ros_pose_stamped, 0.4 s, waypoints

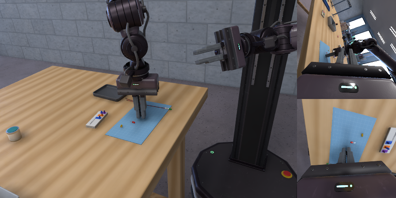R 475 -269 21, 0 1 -100, 34 -94 0, 4. L 393 -122 186, 80 -61 -3, -22 -34 91, 14. Camera 964 68 390, -74 -47 -48, -50 86 -7
right_pose: {position: {x: 0.4749, y: -0.2686, z: 0.0207}, orientation: {x: -0.985, y: -0.175, z: -0.003, w: 0.002}}
right_gripper: {position: 0.0044}
left_pose: {position: {x: 0.3934, y: -0.1224, z: 0.1860}, orientation: {x: 0.695, y: 0.179, z: 0.431, w: 0.547}}
left_gripper: {position: 0.0141}

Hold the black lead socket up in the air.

right_pose: {position: {x: 0.4640, y: -0.2199, z: 0.1163}, orientation: {x: -0.943, y: -0.313, z: -0.095, w: 0.057}}
right_gripper: {position: 0.0002}
left_pose: {position: {x: 0.3932, y: -0.1224, z: 0.1859}, orientation: {x: 0.695, y: 0.179, z: 0.431, w: 0.547}}
